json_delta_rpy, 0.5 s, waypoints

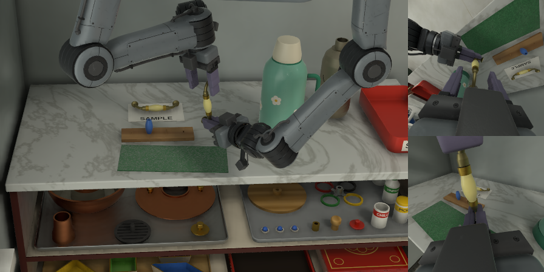R 228 68 109, 78 59 -22, 62 -76 20, 7. L 213 86 226, 12 -17 -98, 62 78 -6, 60. Base. Camera -1371 81 1043, 85 0 -52, 2 -100 3

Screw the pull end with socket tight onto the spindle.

{"right": {"position": {"x": 1.0, "y": 0.1, "z": 0.6}, "rotation": {"roll": -0.2, "pitch": -0.2, "yaw": -0.2}, "grip": 0.00}, "left": {"position": {"x": 1.2, "y": -0.4, "z": 0.4}, "rotation": {"roll": -0.4, "pitch": 0.2, "yaw": 2.1}, "grip": 0.05}, "base": {"forward": 0.3, "left": 0.3, "turn_left": 0.0}}
